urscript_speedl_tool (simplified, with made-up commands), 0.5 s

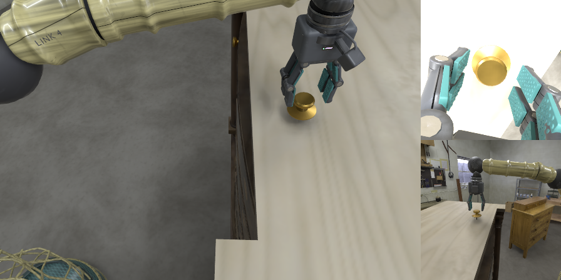R 163 401 405, 0 100 0, -100 0 -7, 62. Camera 772, -5 81 59, 100 6 0

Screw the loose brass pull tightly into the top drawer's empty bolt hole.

speedl(in_tool([-0.001, -0.001, 0.047, 0.00, 0.00, 0.00]), a=5)
rq_move(113)
